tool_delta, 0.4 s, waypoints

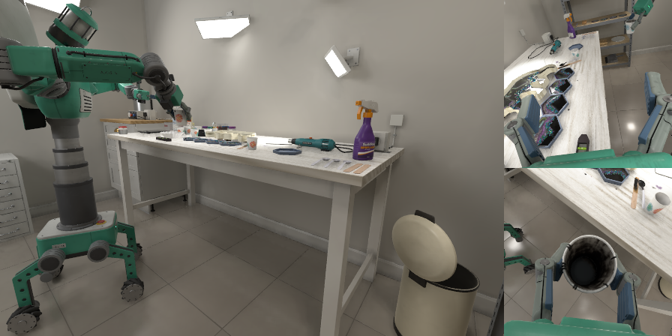R -266 16 920, 14 65 75, 98 0 -18, 42. L -579 -79 1422, 80 19 -57, -57 -2 -82, 116. Base. Camera 974, 0 23 97, 100 -1 0

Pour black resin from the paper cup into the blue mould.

R498502500500500500499 L500501502500500500500 B520438531
